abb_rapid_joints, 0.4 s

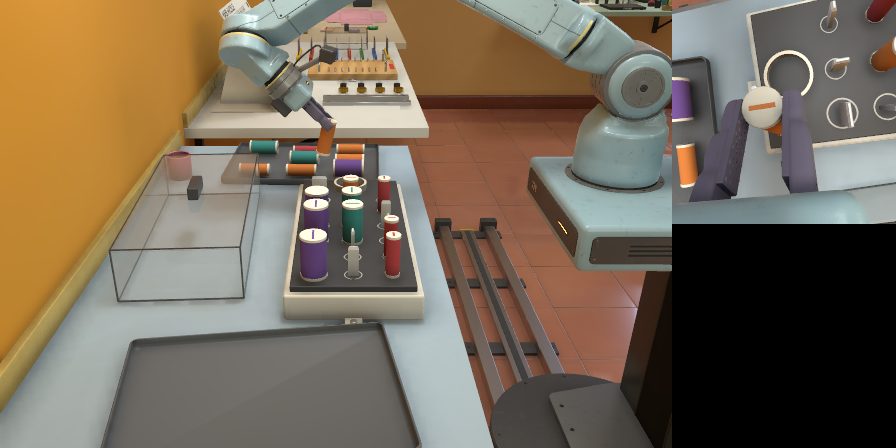R joints 5 56 6 67 -49 128 -45, 577 -15 175, -70 1 -72, -1 100 3, 24. Torso joints 523. Base. Camera 546 1113 514, 1 -90 -43, -100 -1 0
MoveAbsJ [4.6,55.6,6.3,66.7,-49.4,127.8,-45.0], vmax, fine, tool0;
g_MoveTo 24.3;
Set_torso [522.8];
Set_base [0.0,0.0,0.0];

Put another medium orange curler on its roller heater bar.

MoveAbsJ [-0.9,57.8,6.7,69.3,-54.0,141.4,-48.9], vmax, fine, tool0;
g_MoveTo 14.6;
Set_base [0.0,0.1,0.0];
